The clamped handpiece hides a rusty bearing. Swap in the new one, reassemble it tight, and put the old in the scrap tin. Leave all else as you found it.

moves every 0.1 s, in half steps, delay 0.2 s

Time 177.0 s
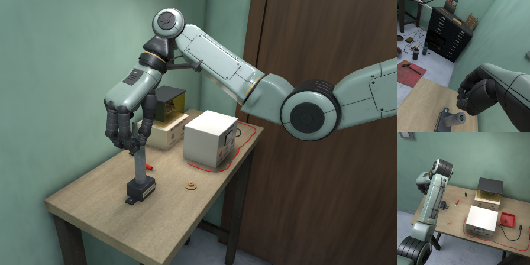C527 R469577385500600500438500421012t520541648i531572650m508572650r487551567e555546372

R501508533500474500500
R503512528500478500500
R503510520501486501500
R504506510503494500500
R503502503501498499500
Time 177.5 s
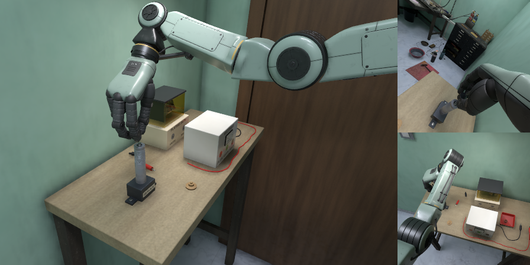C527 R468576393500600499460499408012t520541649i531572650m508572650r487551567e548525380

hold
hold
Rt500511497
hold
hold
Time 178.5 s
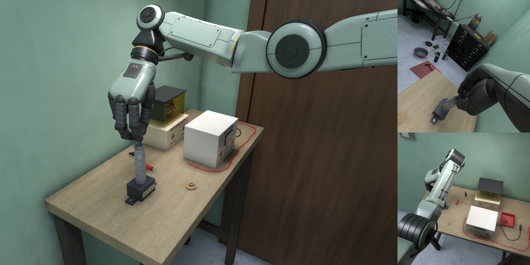C527 R468577395500600500465500406012t519541649i531571650m508572650r487551567e548522381

R501508499
R501512499
R500498500
hold
hold
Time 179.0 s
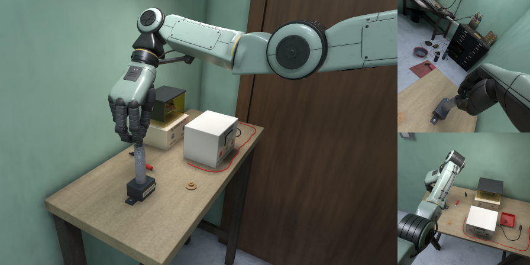C527 R468579395500600500465500406012t519541648i531571650m508572650r487551567e548522381

hold
hold
hold
R500496500
R503490500499500501500
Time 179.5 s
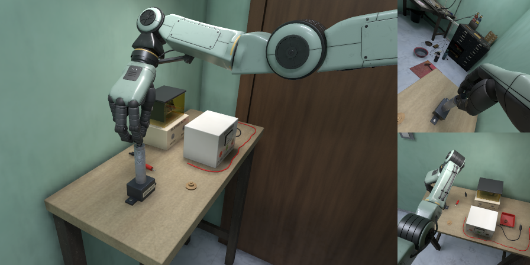C527 R468579395500600500465500406012t519541649i531571650m508572650r487551567e548522381

R503490500
R500494500
R500494500
hold
R500500500t502512497i498494498
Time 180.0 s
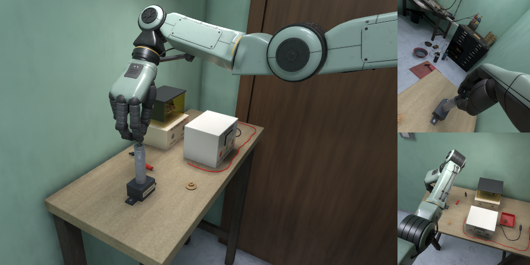C527 R469578395500600500465500406012t519541649i531571650m508572650r487551567e548523381

hold
hold
hold
R500504500
R500508500
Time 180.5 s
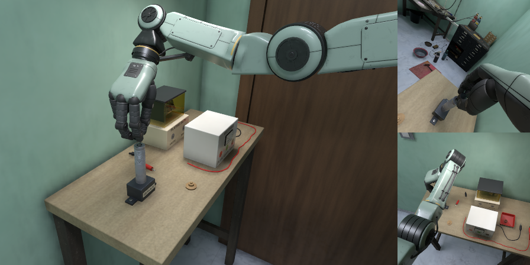C527 R469577395500600500465499406012t519541649i530571650m508572650r487551567e548523381

R500508500
R500508500
R500508500
R500500500
hold
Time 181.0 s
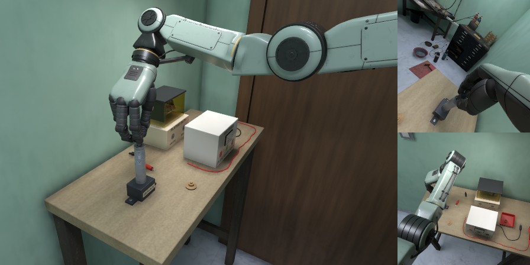C527 R469579395500600499465499406012t519541649i530571650m508572650r487551567e548523381

R500500500
hold
hold
hold
R500494500
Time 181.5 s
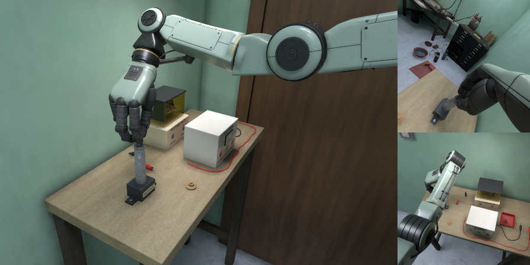C527 R469579395500600500465499406012t519541649i530571650m508572650r487551567e548523381

R500490500501500501500
R499490499
R499494499501500499500
hold
hold
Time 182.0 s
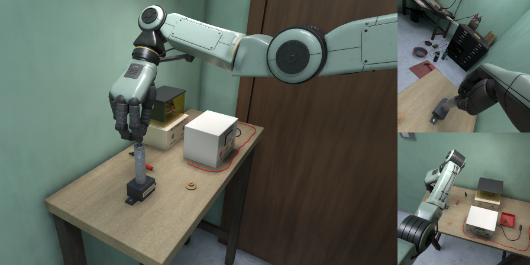C527 R469578395499600500465500406012t519541649i530571650m508572650r487551567e548524381

hold
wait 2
R501500501
R501504501
R503508500
R501510499
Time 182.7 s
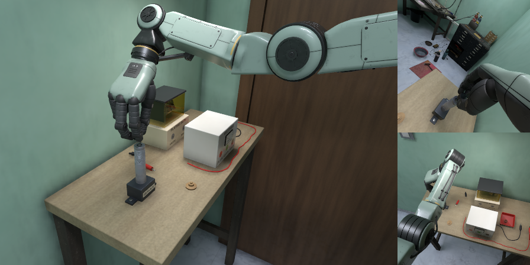C527 R469577395500600501465501406012t519541649i530571650m508572650r487551567e548523381

R500508500
R500508500
R500510500
R500512500
R499506499499500501500
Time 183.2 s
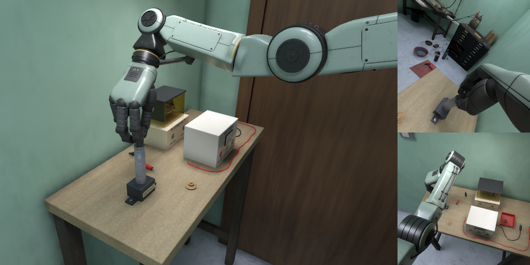C527 R469579395500600501465501406012t519541649i530571650m508572650r487551567e548523381

R500500500500500500500
hold
R497500500
hold
hold
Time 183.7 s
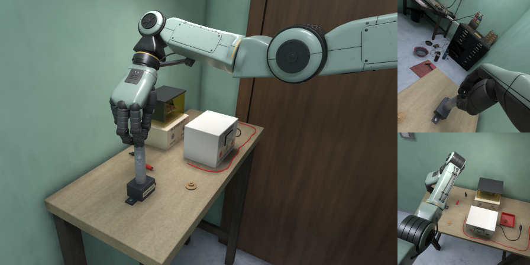C527 R469581395500600500465500406012t519540649i530571650m508572649r487551567e548524381

hold
R496500499499510501500t501515495i499492497
R496500499499520501500t501517494i498491497m500494497
R496500499500530500500
R496500499500540500500i498491497
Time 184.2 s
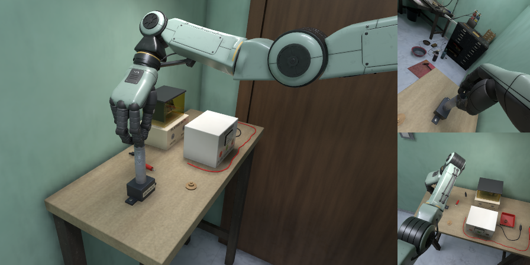C527 R469581395500600500462500407012t520540649i531571650m508571649r487551567e549525381

R497500500500544503500
R497500500500544503500
R497500500500548500500
R497500500500560500500
R497500500500568500500
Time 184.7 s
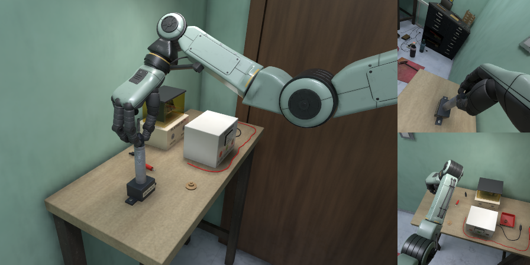C527 R469581395500600500429500429012t520540649i531571650m508571649r487551567e557544377

R497500500500574500500
R497502500501578501500
R497502500500580503500
R497500500501580501500
R497500500500580500500
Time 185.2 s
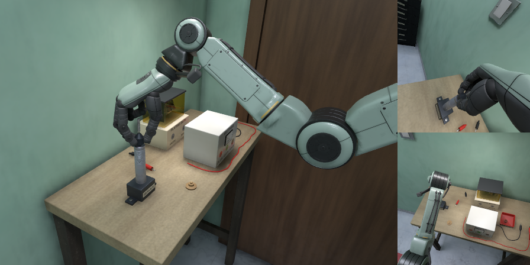C527 R469581395500600500401500489012t519540649i531571650m508571649r487551567e565560367

R497502500500580500500
R497502500501580501500
R497502500503580500500
R499502501501582499500
R499502501501582499500
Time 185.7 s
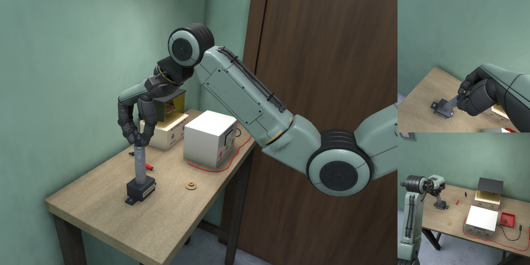C527 R469581394499600499420500561012t518540648i530570649m508572649r487551567e567566355

R499502501501582499500
R499502501500584500500
R499502501500582500500
R500502500501572499500
R500502500501566499500
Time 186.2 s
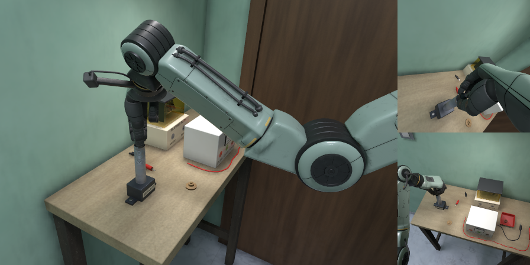C527 R469581394499600499479500598012t518540648i530570649m508572649r487551567e556558348

R500502500501560499500
R500502500499548499500
R500502500499536499500
R500502500500532500500
R500502500500532500500
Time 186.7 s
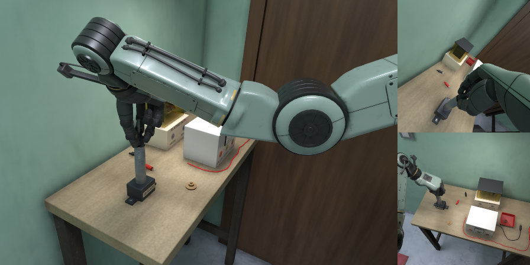C527 R468581394499600500540500591012t518541648i530571649m508572649r487551567e544542348

R500502500500532500500
R500502500499528499500
R500502500499516499500
hold
hold
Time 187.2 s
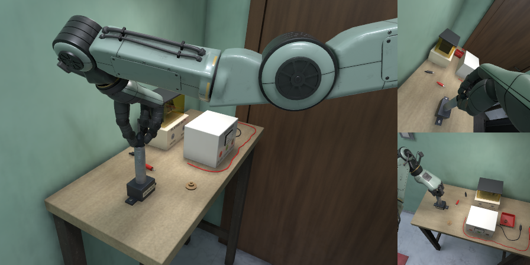C527 R468581395500600500564500577012t518541648i531571650m508572649r487551567e536525350

R500500500500500500500t504517494m500494498
hold
hold
hold
hold
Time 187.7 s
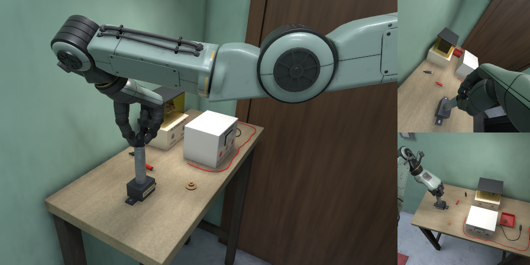C527 R468581394500600500565500576012t519541648i531571650m508572649r487551567e536522350

R500500500500498500500t502510497i499495498m500496499
R500502500499494501500t500501500i500499500m500499500
R499502501499490501500t500499500i500501500m500501500
R499502501500484500500
R499502499500472500500t500500499i500501500m500502500
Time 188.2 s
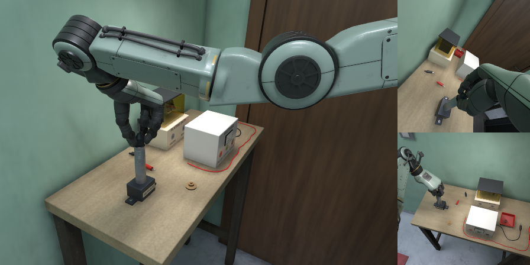C527 R468581394500600500563500578013t519540648i531572650m508573649r487551567e536525350

R499502499500462500500t500499500i500501500
R500502500501458501500t500497500i500503500m500504500
R500500500501458501500t500496500i500504500
R500500500500456500500t500498500i500503500m500503500
R500500500500444500500t500499500m500501500r500499503
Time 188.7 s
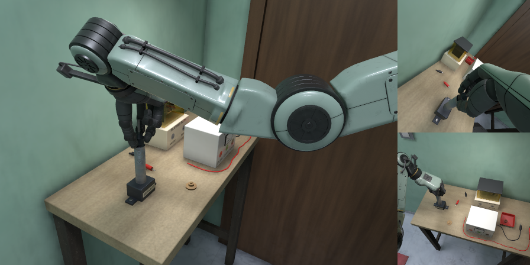C527 R468581394500600500536500593019t519537648i531574650m508576649r487551567e543540348

R501500501500434500500i500501500r500497507
R503500500500428500500t501499500m500499500r500497508
R501500501501424501500r500498508
R501500501501420501500r500500506
R501500501500420500500
